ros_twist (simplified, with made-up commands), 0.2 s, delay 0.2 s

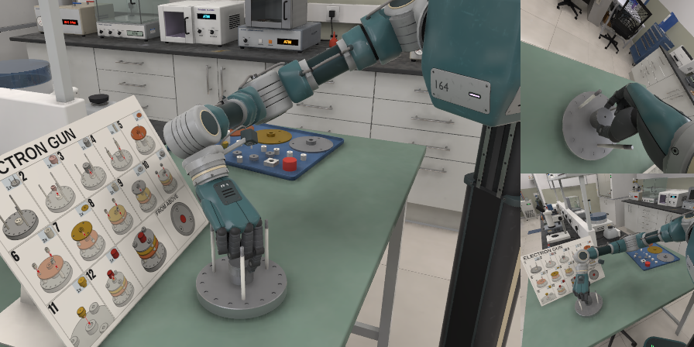R 532 6 63, 0 1 -100, -20 98 1, 21, tips 15 21 125, 16 70 125, 7 45 69, -10 42 62, -21 41 56. Base. Camera 805 634 523, -40 -82 -41, -90 44 -1

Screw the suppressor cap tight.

twist: {linear: {x: 0.000, y: 0.000, z: 0.000}, angular: {x: 0.00, y: 0.00, z: 0.00}}
gripper: {position: 0.029}
thumb: {thumb_x: -0.021, thumb_y: -0.006, thumb_z: 0.002}
index: {index_x: 0.015, index_y: 0.012, index_z: 0.001}
middle: {middle_x: 0.000, middle_y: 0.000, middle_z: 0.000}
ring: {ring_x: 0.000, ring_y: 0.000, ring_z: 0.000}
little: {little_x: 0.000, little_y: 0.000, little_z: 0.000}
cmd_vel: {linear: {x: 0.000, y: 0.000}, angular: {z: 0.00}}
